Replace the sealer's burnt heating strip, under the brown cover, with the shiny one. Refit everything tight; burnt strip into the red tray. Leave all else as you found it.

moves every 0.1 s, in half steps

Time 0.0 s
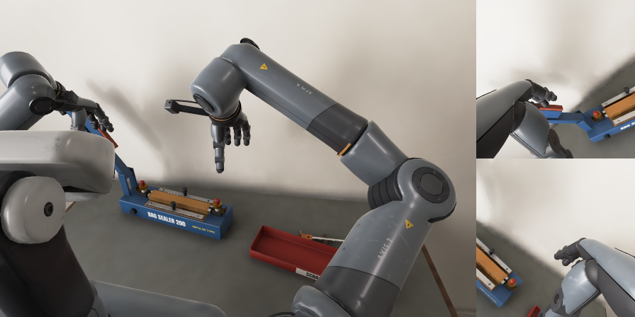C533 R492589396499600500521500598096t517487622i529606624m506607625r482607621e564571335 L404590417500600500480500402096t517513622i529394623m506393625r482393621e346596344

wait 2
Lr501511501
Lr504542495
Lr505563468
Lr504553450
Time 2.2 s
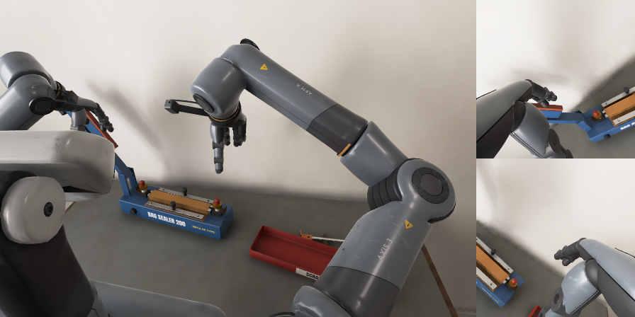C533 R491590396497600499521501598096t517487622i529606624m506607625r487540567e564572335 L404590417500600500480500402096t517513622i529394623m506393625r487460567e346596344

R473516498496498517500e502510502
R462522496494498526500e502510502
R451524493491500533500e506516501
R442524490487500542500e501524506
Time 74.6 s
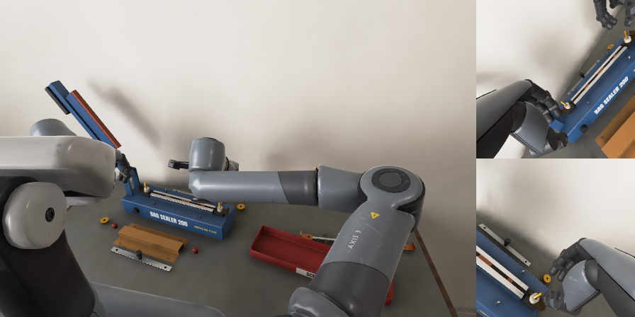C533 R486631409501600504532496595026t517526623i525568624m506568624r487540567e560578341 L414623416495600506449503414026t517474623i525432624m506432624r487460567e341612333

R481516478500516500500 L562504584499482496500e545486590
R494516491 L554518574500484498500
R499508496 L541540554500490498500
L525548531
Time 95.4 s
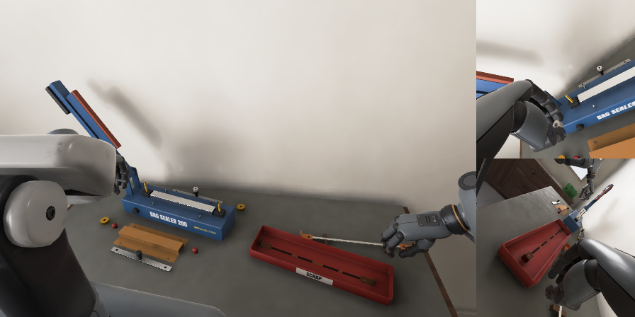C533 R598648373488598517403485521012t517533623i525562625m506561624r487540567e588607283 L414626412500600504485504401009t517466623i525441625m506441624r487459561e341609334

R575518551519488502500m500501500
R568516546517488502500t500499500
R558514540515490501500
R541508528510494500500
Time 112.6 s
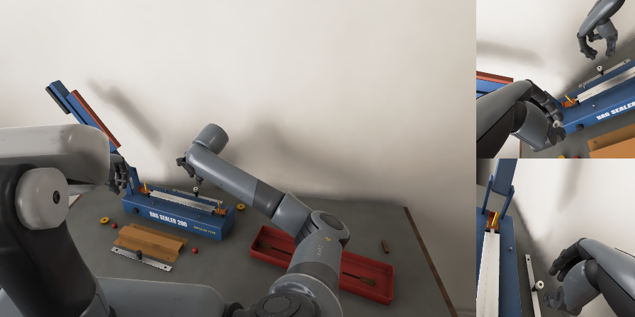C533 R463640440497600505453494588026t517526623i525568625m506568624r487540566e542619357 L414627412500600504485504401009t517466623i525441625m506441624r487459561e341611335

R481554527498500498500
R494544510
R500526502
hold
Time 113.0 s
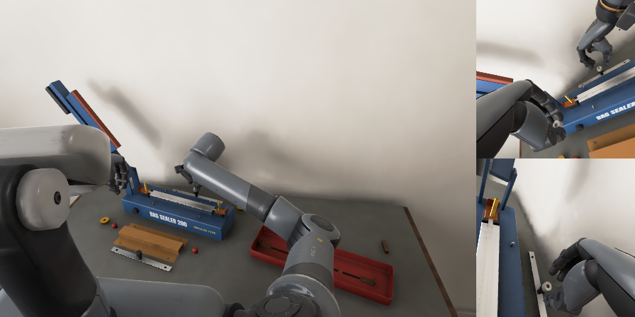C533 R462648442498600504453495588026t517526623i525568625m506568624r487540566e538622358 L414626412500600504485504401009t517466623i525441625m506441624r487459561e341611335

hold
hold
R500512502
R498522502
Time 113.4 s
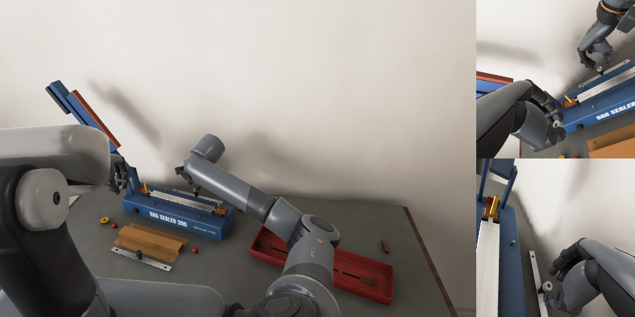C533 R462650443498600505453495588026t517526623i525568625m506568624r487540566e538622358 L414626412500600504485504401009t517466623i525441625m506441624r487459561e341611335

R498528502
R498524500
R500516500
hold
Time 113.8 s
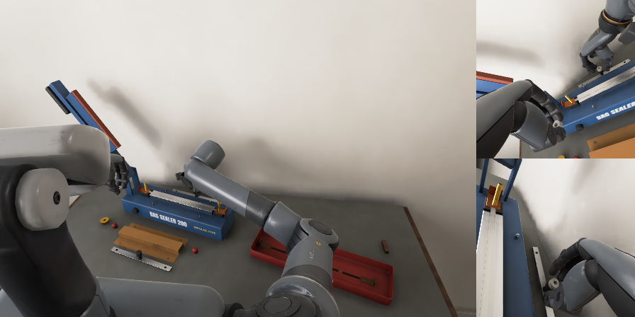C533 R462654443498600505453495588026t517526623i525568625m506568624r487540566e538624357 L414626412500600504485504401009t517466623i525441625m506441624r487459561e341611335

hold
Rt500501500i500497500m500498500
Rt500504500i500495500m500495500
hold
Ri500495500m500495500
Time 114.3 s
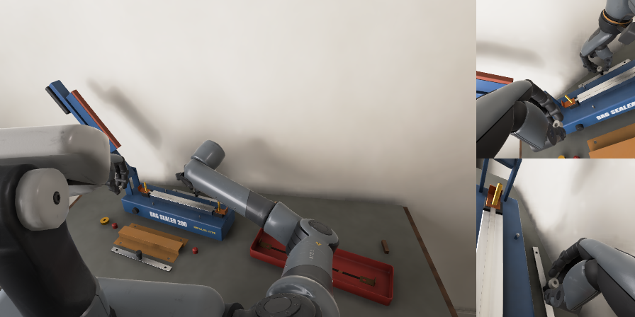C533 R462654443498600505453495588018t517529623i525564625m506564624r487540566e538624357 L414626412500600504485504401009t517466623i525441625m506441624r487459561e341611335

Rt500503500i500495500m500495500
Rt500503500i500495500m500495500
Rt500503500i500495500m500495500
Rt500503500i500495500m500495500
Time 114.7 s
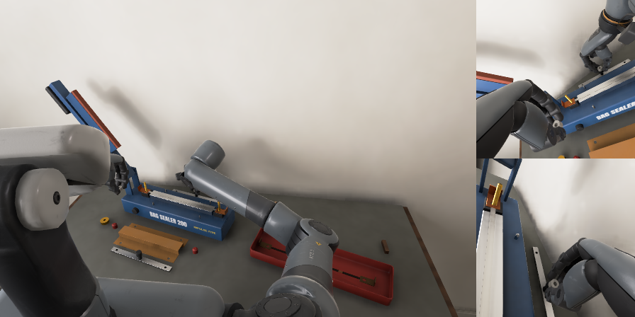C533 R462654443498600505453495588011t517531623i525559625m506558625r487540566e538624357 L414626412500600504485504401009t517466623i525441625m506441624r487459561e341611335

Rt500499500i500499500m500495500
Rt500501500i500498500m500499500
Rt501506499i500497499m500499499r500500498
Rt501505499i500498499m500500499r500500497
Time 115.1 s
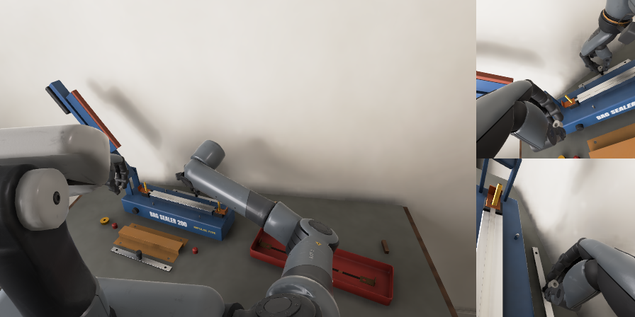C533 R462654443498600505453495588009t517532624i524557625m506557625r487540565e538624357 L414626412500600504485504401009t517466623i525441625m506441624r487459561e341611335

R500498498t501506499i500497499m500498499e504492501
R500488500r500500497 L504500507500504500500
R502474498500502500500t500504499i500496499r500501498 L510500516500508502500
R508464488500508500500r500501498 L520502532500514502500
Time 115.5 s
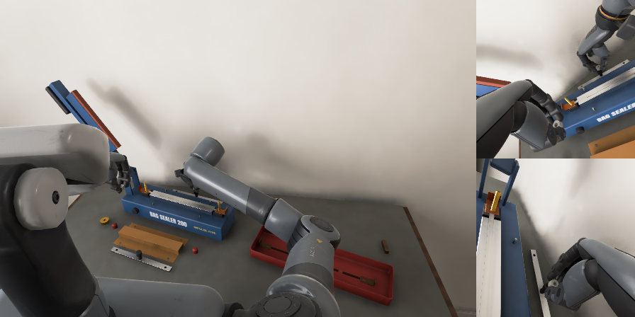C533 R462650442498600505455495589008t517532624i524557625m506557625r487541562e538622358 L416626414500600504481504402009t517466623i525441625m506441624r487459561e342611336

R517458474500518500500 L529502549500520502500
R526460459498528500500 L538500561503526503500
R532466450498534500500 L541502565503530503500
R533468447498536500500t500505499 L532514552503524503500m500503499
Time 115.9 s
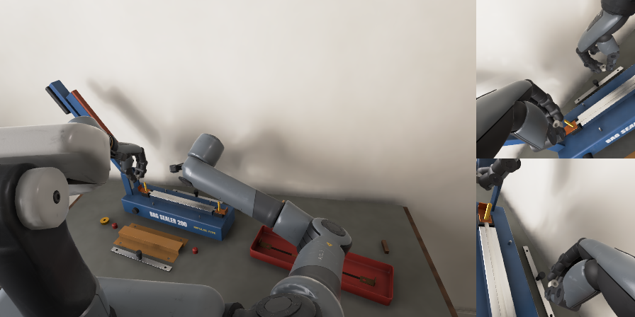C533 R468642433498600505474495597008t517532624i524557625m506556625r487541561e544622355 L423627427498600504462503407009t517466623i525441625m506441624r487459561e349613347

R533468445498538500500t500506499m500498499r500500499 L521524536502516502500i500503499r500500499
R532470443498538498500 L510526518502508500500
R532470443498538498500 L503520505
R533470445498538498500r500500499 L500512500i500502500
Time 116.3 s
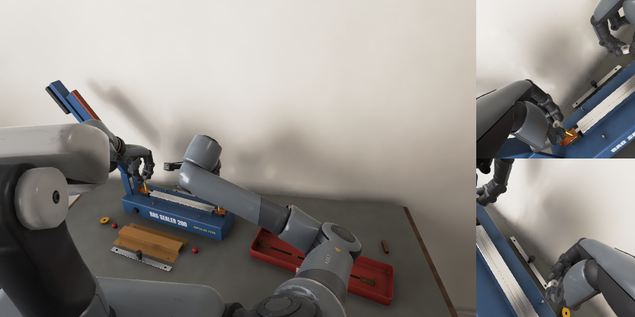C533 R475635422499600504502496600008t517532624i524557625m506556625r487541560e548623353 L425632431498600505458504410008t517466623i525441624m506441624r487459560e352615350

R533468445498538498500e510494498
R533470445498538498500e512486499
R531470448498536498500e519472502
R527482455498530498500e523466501
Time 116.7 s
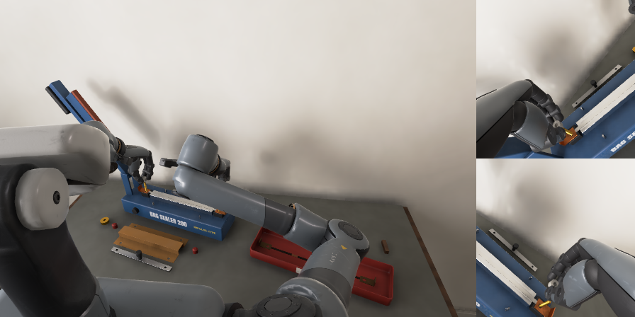C533 R482629411501600504529496596008t517532624i524557625m506556625r487541560e551620352 L425633431498600506458504409008t517466623i525441625m506441624r487459560e352616349

R523498464498524498500e524470497
R512514481498514498500e520474496
R505522495e518476496
R500516500e512486497
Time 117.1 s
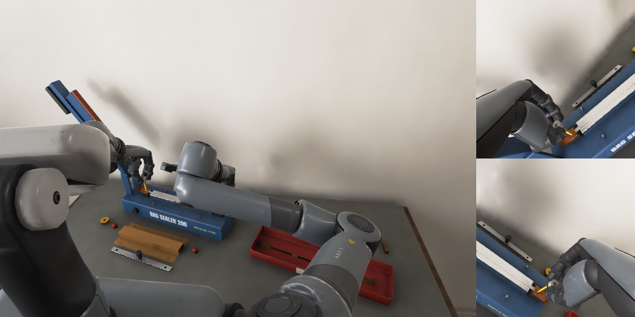C533 R485632407502600503537497593008t517532624i524557625m506556625r487541560e555615352 L425633431498600506458504409008t517466623i525441625m506441624r487459560e352615349

R500506500e504496499
hold
hold
R498506502e504494499 L500504498
R497512505e502488502 L500510498
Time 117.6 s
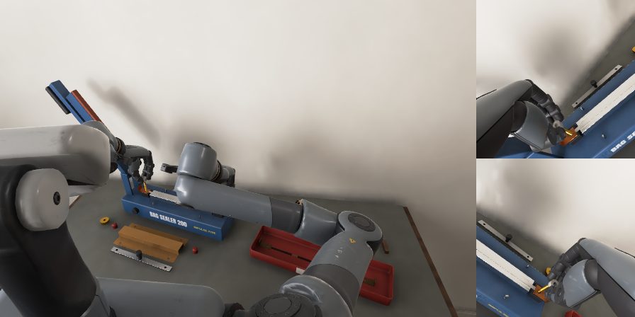C533 R484633407502600503537497593008t517532624i524557625m506556625r487541560e556614352 L425633431498600506458504409008t517466623i525441625m506441624r487459560e351616349

R499512504e508488498 L498512500
R500512502e508488498 L498512500
R500510500e508486498 L500510500
R500508498e506488499 L502508500
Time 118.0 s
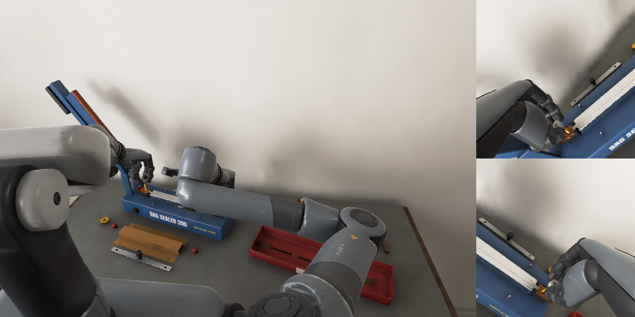C533 R484636408502600502537497593008t517532624i524557625m506556625r487541560e557611351 L425635431498600506458504409008t517466623i525441625m506441624r487459560e351617349

R500504500e504492499 L500504500
Re500498500
hold
hold
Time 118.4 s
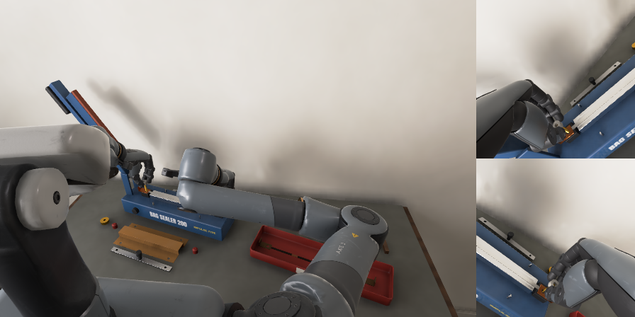C533 R484636408502600503537497593008t517532624i524557625m506556625r487541560e557610351 L425636431498600506458504409008t517466623i525441625m506441624r487459560e351617348

R500512498 L500512498
R500524498 L500526498
R500528498 L500532500
R500524500 L500528500
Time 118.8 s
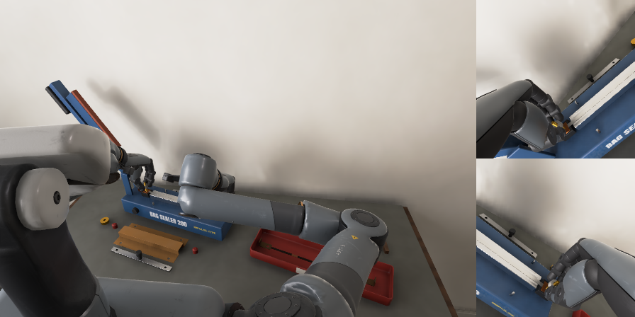C533 R484640408502600502537497593008t517532624i524557625m506556625r487541560e558612351 L425640431498600506458504410008t517466623i525441625m506441624r487459560e351619347

R500516500 L500516500
hold
L502500500
Rt499504498i500498499m500499500
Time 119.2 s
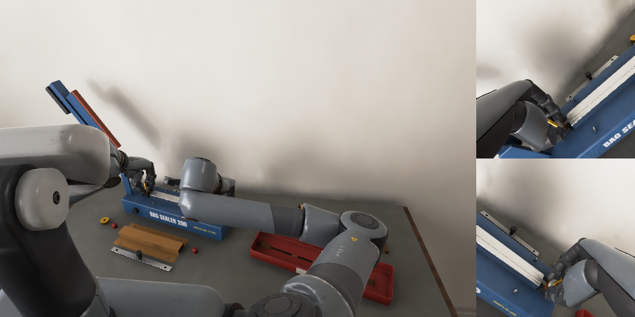C533 R484642408502600503537497593008t517532624i524557625m506556624r487541560e558612350 L425643431498600506458504409008t517466623i525441625m506441624r487459560e351619347

Rr500500501 L500500500
hold
Rt500503500i500499500m500499500 Lt500498500i500501500m500501500
Rt501500501i500500501m500499500r500500499 Lt500501500i500501500m500501500
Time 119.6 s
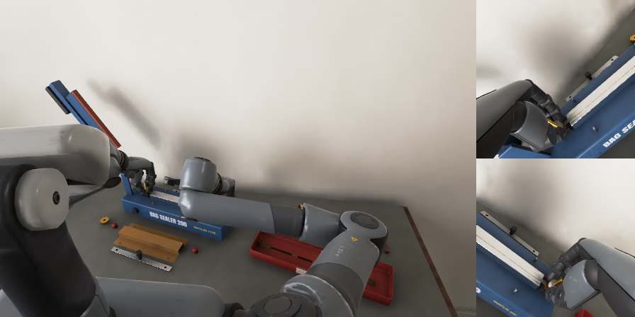C533 R484642408502600503537497593009t516532623i524557625m506557625r487541561e558612350 L425643431498600506458504410009t517466624i525441625m506441624r487459560e351620347

Rt501499501i500501500m500501500r500500499 Li500499500m500499500
Rt500499500i500502500m500502500 Lt500501500i500498500m500498500
Rt500498500m500503500 Lt500502500i500497500m500497500
Rt500497500i500503500m500504500 Lt500503500i500496500m500497500
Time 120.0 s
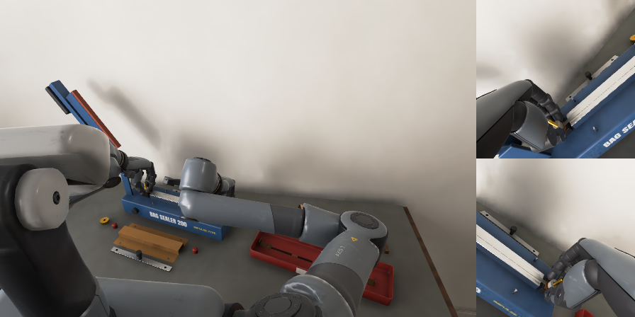C533 R484642408502600503537497593012t516530624i525559625m506558624r487541560e558613350 L425643431498600506458504409013t517468624i525439625m506438624r487459560e351619347

Rt500496499i501507499m500509500r500499503 Lt500504500i501493500m500496500r500501502
Rt500498499m500510500r500499505 Li500495500r500501504
Rm500506501r500499505 Lr500501505
Rm500501500r500500504 Lm500499500r500500504
